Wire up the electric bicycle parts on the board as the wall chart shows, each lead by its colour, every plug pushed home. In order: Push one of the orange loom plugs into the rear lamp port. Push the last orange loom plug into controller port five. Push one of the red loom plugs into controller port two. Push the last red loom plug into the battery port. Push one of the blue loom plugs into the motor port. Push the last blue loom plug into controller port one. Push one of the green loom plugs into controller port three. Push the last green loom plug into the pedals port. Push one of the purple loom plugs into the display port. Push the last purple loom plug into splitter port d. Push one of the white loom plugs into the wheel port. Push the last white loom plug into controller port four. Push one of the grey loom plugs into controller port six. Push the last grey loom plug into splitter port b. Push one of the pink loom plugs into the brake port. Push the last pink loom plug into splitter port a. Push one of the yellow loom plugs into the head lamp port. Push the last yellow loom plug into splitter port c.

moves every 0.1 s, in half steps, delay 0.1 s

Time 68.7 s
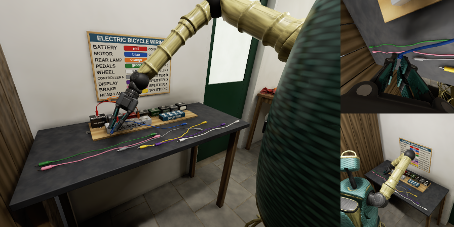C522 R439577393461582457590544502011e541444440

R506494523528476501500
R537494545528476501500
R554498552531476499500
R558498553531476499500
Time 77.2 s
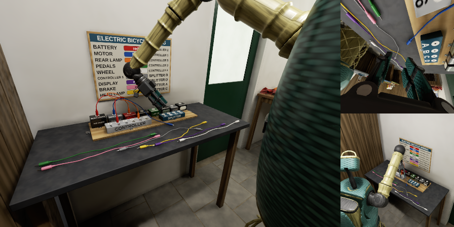C522 R493567447570571495511496599036e533439428

R543574534493490470500e460586519
R525570521496492479500e464574510
R511558506498496487500
R504540501
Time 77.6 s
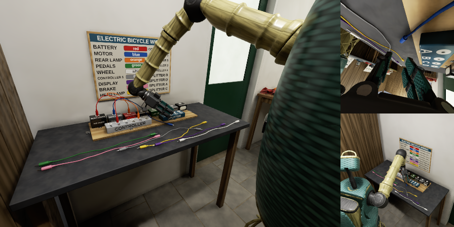C522 R502582455584555496505501600036e526457433

R502524500500498498500
hold
hold
hold
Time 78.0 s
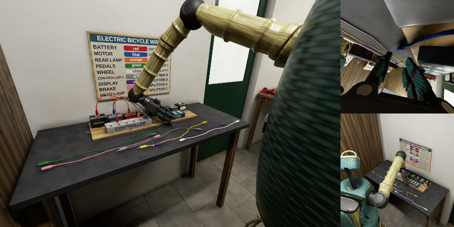C522 R502588455585552497504501600036e523462433

hold
hold
hold
R496510497502496502487
R492520497502494502500
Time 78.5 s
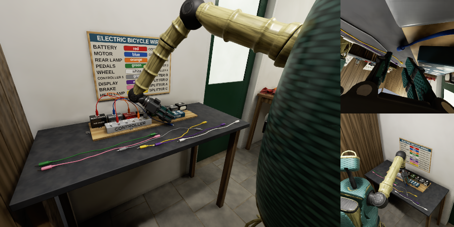C522 R502588455585553497503501600036e523462433

R494522497
R498518500
R500514502
R500518502
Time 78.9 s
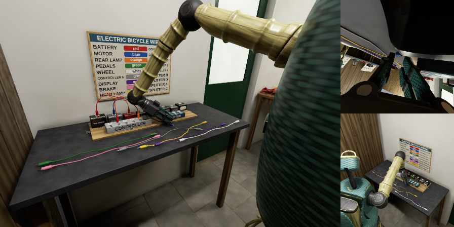C522 R501591455584554500501499600023e521464432

hold
R500518502496500497477
hold
hold
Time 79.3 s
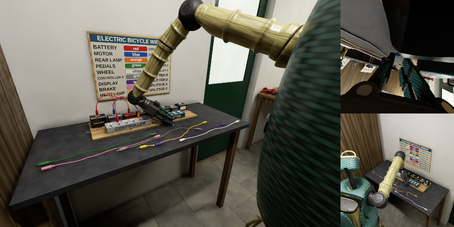C522 R501592455584555500501498600016e521464432

hold
hold
hold
hold
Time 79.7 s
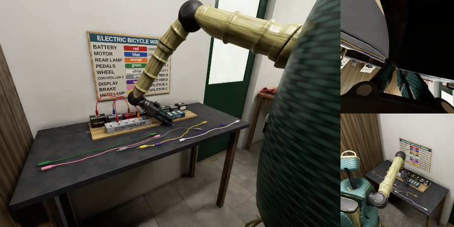C522 R501593455584555500501500600011e521465433

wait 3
R500488500501500496500
R498468500
R486442487507506507500e518448491
R476426473513510517500e529422485
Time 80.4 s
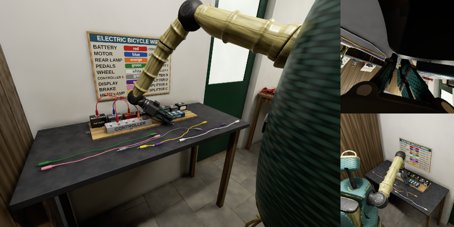C522 R501590455584554500501500600011e521463432

R465432459518514524500
R453452447517516527500
R445470442519516528500
R446480440519518528500
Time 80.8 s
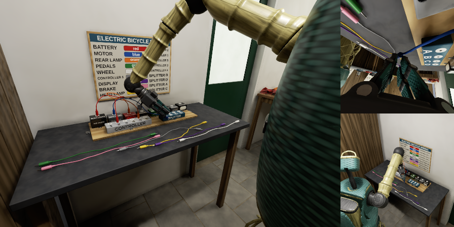C522 R494577447575567500510489599011e526447427

R446486440521518530500e503454460
R443490441521516530500
R441494441519516530500
R439494442519516530500
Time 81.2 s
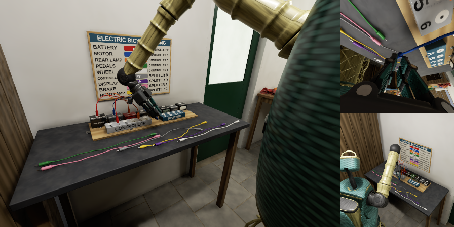C522 R482574434559581504526477594011e526437417

R438496446521516530500
R438498446519516530500e486472441
R436502450519516530500e483476438
R435504454519516530500e478482429
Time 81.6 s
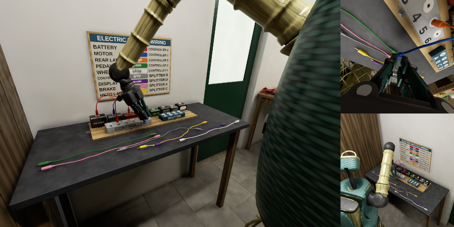C522 R469573422541590511542470586011e523430403

R433506456521516530500e474488418
R430506457521516530500e472494416
R429510463521516530500e473502434
R428512473521516530500e477510455
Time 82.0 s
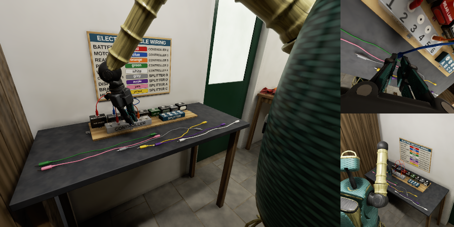C522 R453575412521595523561469573011e516428384

R426512491521516530500e477516468
R430512508521516530500e476522475
R439514532521516530500e478522484
R452514554519516528500e481524493
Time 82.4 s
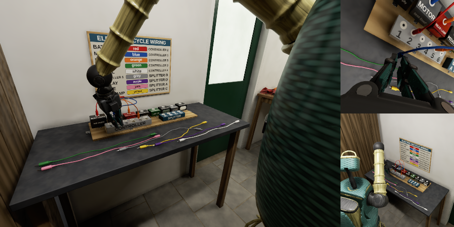C522 R439577410506594534574473562011e512431379

R460510564516512523500e489522516
R467508561512508514500e495524540
R475506546507504507500e497522538
R482502533e498514524
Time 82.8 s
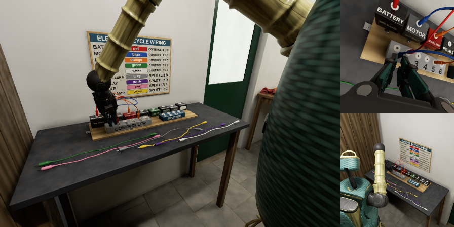C522 R430580422495589545583479552011e509436383

hold
hold
R502500500
hold
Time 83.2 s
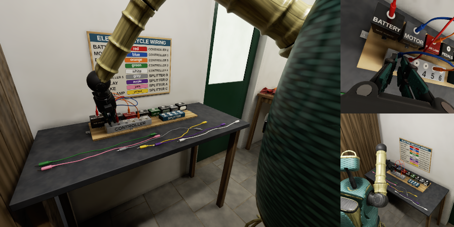C522 R427580426494589546583479551011e509438386

R500500502
hold
hold
hold
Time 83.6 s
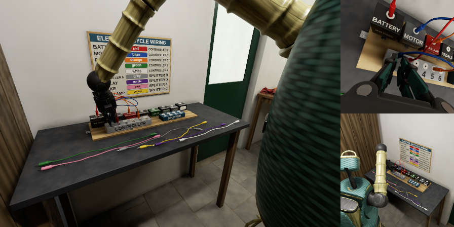C522 R427580426494589546583479551011e509438386

R500500500500498502500
R498500498501498506500e504496501
R497500495503500509500e504496499
R497500495502500511500
R496504497501498508500e502498500
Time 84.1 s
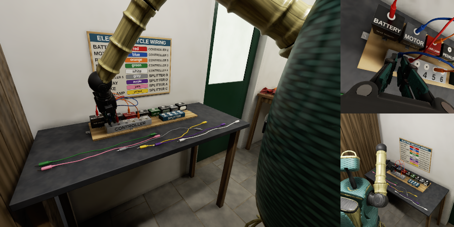C522 R427580426490588547584483551011e509437385

R498508498e501504514
R500512500498500500500e502512533
R500510502492502497500e511514555
R500508502485502491500e517522578
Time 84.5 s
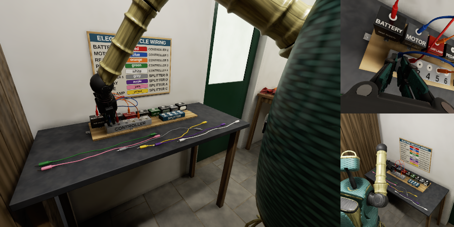C522 R426582425487588547584485552011e510438388

R500508502480504488500e521528587
R500512500482504489500e516528570
R502518500e505524540
R502526498
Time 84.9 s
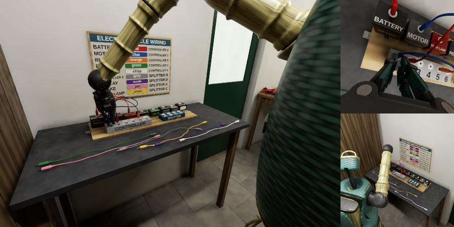C522 R426582426494592538584485551011e513442402

R502530498
R504534501
R500502502498500500500
R500500502
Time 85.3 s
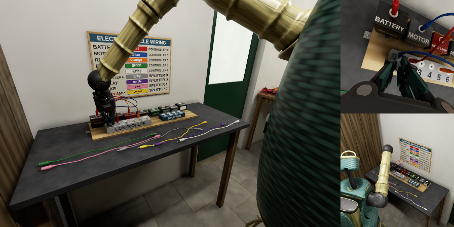C522 R425582426493592538584485551011e512442402

hold
hold
hold
hold
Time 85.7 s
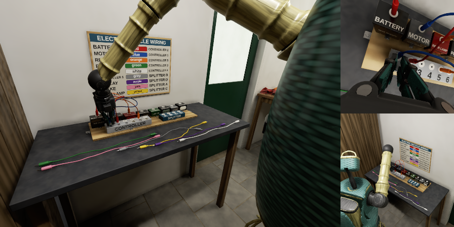C522 R425582426493593537585486552011e513442402

R500500502
R500498502
hold
hold
R500498500504500503500
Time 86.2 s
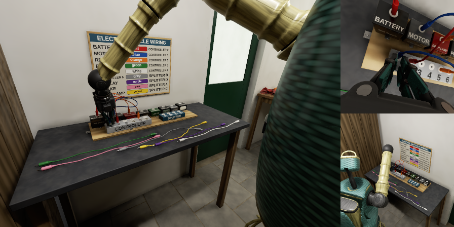C522 R425582426493593537584486552011e513442402

R502498500505500507500
R502498498504500511500
R504498499504500511500
R505498497504498511500e497484473
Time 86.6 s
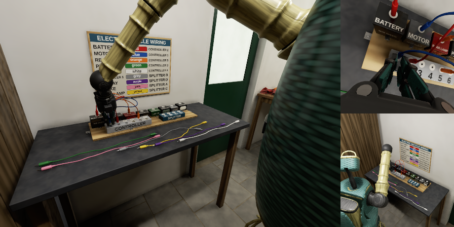C522 R426582426487591539585490551011e513439397

R505500497505500509500
R505500497505500509500
R505504497504500511500
R505502497499500506500
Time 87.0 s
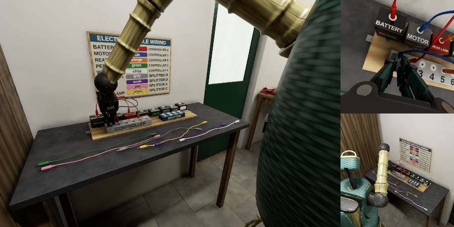C522 R426582426481589542585494552011e512436392

R503502496491500496500
R500502500483500491500
R502502502480500488500
R502504502483500491500
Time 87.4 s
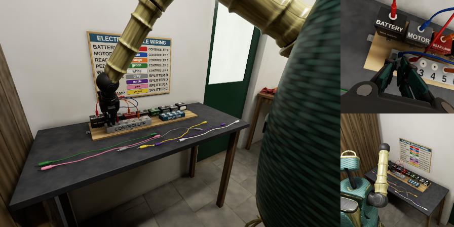C522 R427582425482591536585497552011e516437402

R502512500491500494500
R502516498
R500520498
R502524498
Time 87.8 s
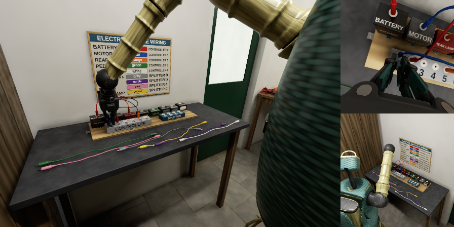C522 R427582425484593532585497552011e516439405

R502528498e498522520
R502530500e498524522
R500502502498500500500e500500502
R500502502496500497500e502502511
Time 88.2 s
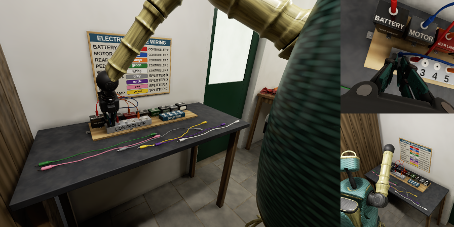C522 R427583425483593532585497552011e516439404

hold
R500502502
hold
hold
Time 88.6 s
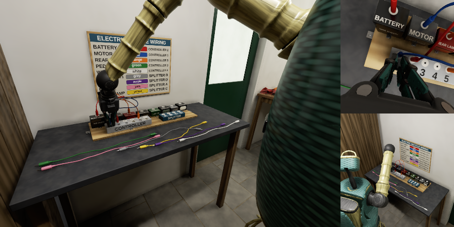C522 R427583425484594531585497552011e516440406

R500500500498500498500
R500498500
hold
hold
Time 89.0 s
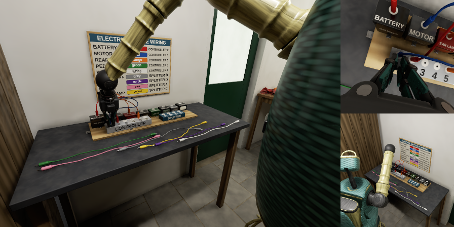C522 R427583425485594530585497552011e517440407

R500498500500500500511
hold
hold
hold
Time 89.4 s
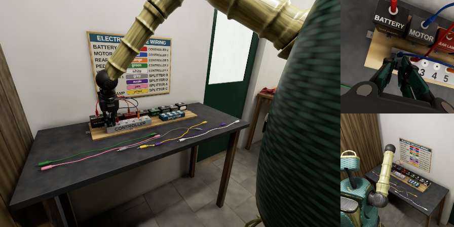C522 R427583425485594530585497552022e517440407

R503492496
R503478492
R507456485500498498500
R512432478499496494500
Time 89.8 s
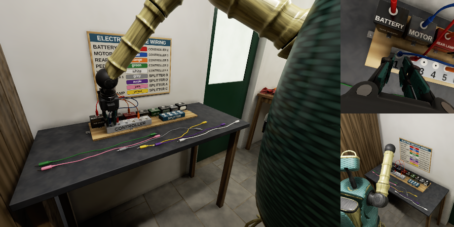C522 R427580424485594530585497552022e519436406

R516426477496492487500e539466521
R520436481496484479500e538486539
R521450485493480472500
R523456486491478470500
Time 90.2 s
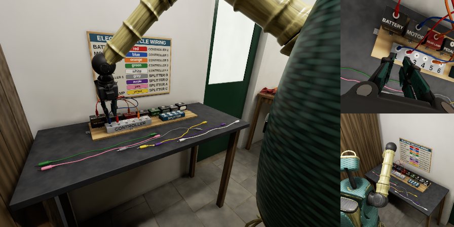C522 R431566420493596527579489560022e526432412

R527460485491478468500
R531464483493478468500
R536474482493478468500
R537482484493478470500
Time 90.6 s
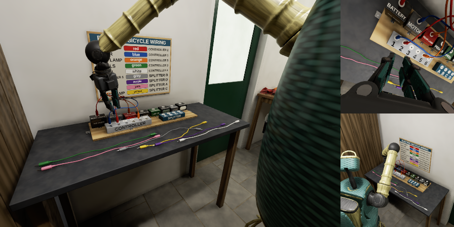C522 R436558417509597522567478571022e528432415

R539490485491478470508e498514514
R543496487491480468500e494518513
R544504492493480468500e490520510
R544506494493478468500
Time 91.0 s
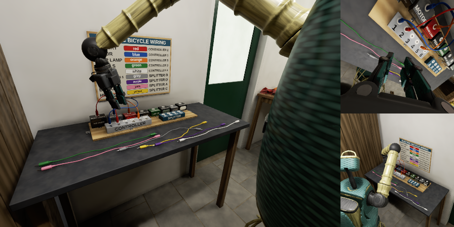C522 R445555413527594519549469582030e529434418

R543510498493478468500
R542514503493478468500
R541516507493478468500
R539518509493478470500
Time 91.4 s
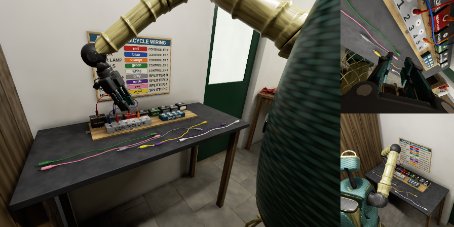C522 R455557413546586521525465590030e525439419

R539520511493478470500e482532507
R536520513493478468500e482534507
R534522514493478468500
R534524514493478470500
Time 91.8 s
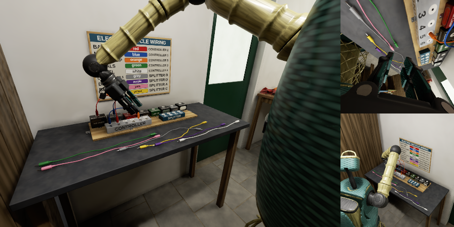C522 R463561416560576525502467594030e522445420

R532524516493480470500
R532526516493480470500
R528528515493478470500
R526530513493478470500e476540498
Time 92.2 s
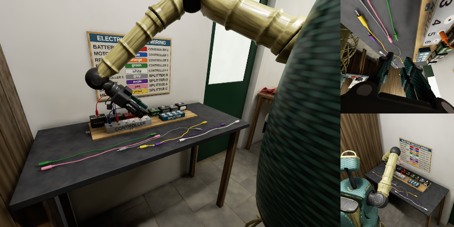C522 R470567419571563531481475595030e517452419

R524532512495478471500e472538489
R524536512493478470500e463530467
R521540510493478470500e461530458
R517542507493478470500e460538460
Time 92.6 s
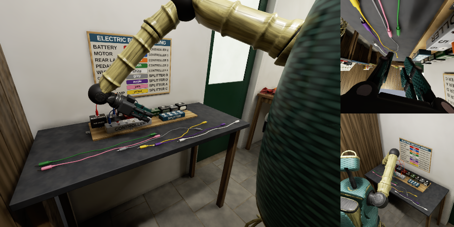C522 R474573422577550539463485592030e512458416

R511546506495478473500e457540454
R505552505496482477500e459544454
R502548502497488485500
R500536500
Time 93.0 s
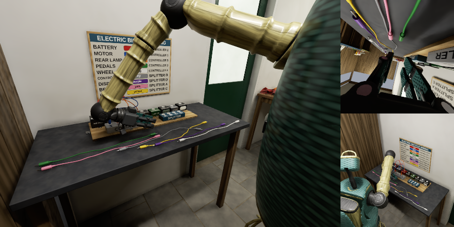C522 R477583423580536549449498586030e503467407

R502520500
R502508500
R500502498
hold
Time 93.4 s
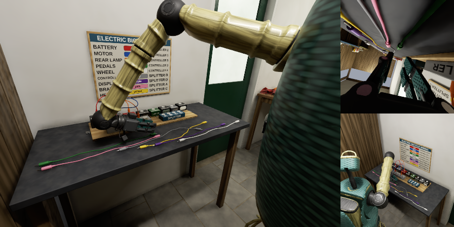C522 R477588424579534550447500585030e501471406

hold
hold
hold
R501510494500500500488
R502522490500502500500
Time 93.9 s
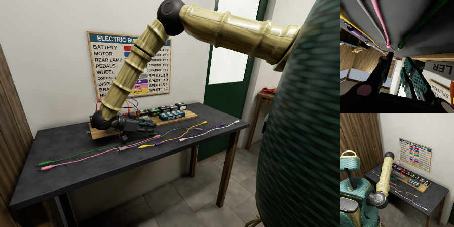C522 R477588423579534550447500585030e501471406

R501526492
R500520498
R502516500
R502512500
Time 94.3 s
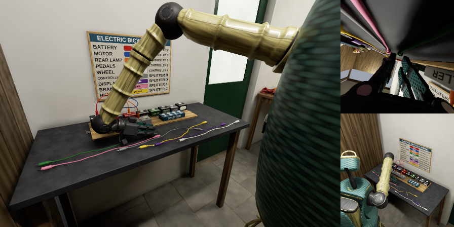C522 R477593422580534549447500585018e500475406

hold
hold
R500502500500500500482
hold
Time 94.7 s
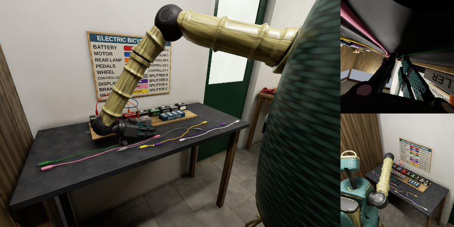C522 R478594422580534549447500585018e500476406

hold
R500500498
hold
hold
hold
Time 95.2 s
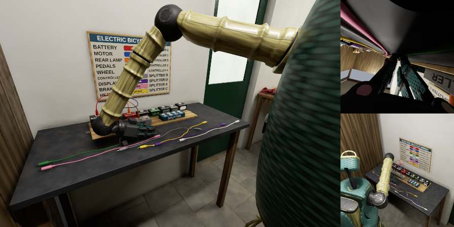C522 R477594422580534550447500585011e500476405

R500486500
R498468500502500502500e509474506
R496450499502508511500
R492446499505516519500
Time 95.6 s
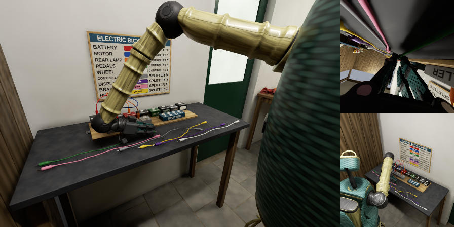C522 R477590422580535549448499585011e500473406

R486452500505522527500
R482462499507524530500
R478470498507524530500
R476474496507522530500e527464519
